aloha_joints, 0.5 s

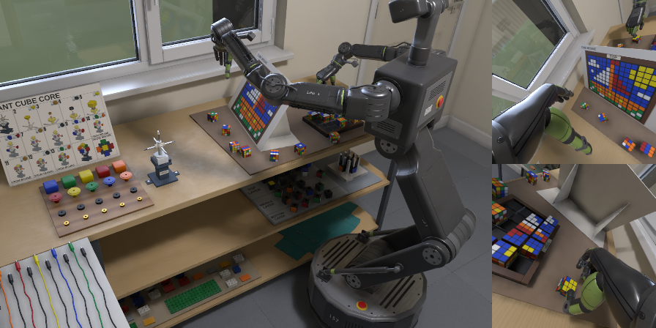R joints 64 50 -71 60 111 -65 -70, 556 -323 72, -1 1 -100, 38 92 0, 29, tips 16 16 107, 16 77 107, 7 44 74, -10 40 66, -22 39 59. L joints 86 29 -43 47 77 -88 -35, 652 254 338, 0 -1 -100, -67 74 -1, 96, tips 15 12 123, 21 -106 124, 4 -106 125, -13 -107 122, -28 -104 102. Torso joints 410. Base. Camera -529 1457 1086, 54 -61 -58, -73 -68 3
[1.506, 0.502, -0.750, 0.819, 1.337, -1.544, -0.606, 1.00, 0.015, 0.012, 0.123, 0.021, -0.106, 0.124, 0.004, -0.106, 0.125, -0.013, -0.107, 0.122, -0.028, -0.104, 0.102, 1.121, 0.867, -1.233, 1.042, 1.946, -1.135, -1.216, 0.31, 0.016, 0.016, 0.107, 0.016, 0.077, 0.107, 0.007, 0.044, 0.074, -0.010, 0.040, 0.066, -0.022, 0.039, 0.059, 0.410, 0.000, 0.000, 0.000]

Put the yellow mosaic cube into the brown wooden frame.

[1.507, 0.502, -0.750, 0.820, 1.338, -1.544, -0.606, 1.00, 0.015, 0.012, 0.123, 0.021, -0.106, 0.124, 0.004, -0.106, 0.125, -0.013, -0.107, 0.122, -0.028, -0.104, 0.102, 1.113, 0.796, -1.235, 0.905, 1.956, -1.128, -1.296, 0.31, 0.016, 0.016, 0.107, 0.016, 0.077, 0.107, 0.007, 0.044, 0.074, -0.010, 0.040, 0.066, -0.021, 0.039, 0.059, 0.410, 0.000, 0.000, 0.000]
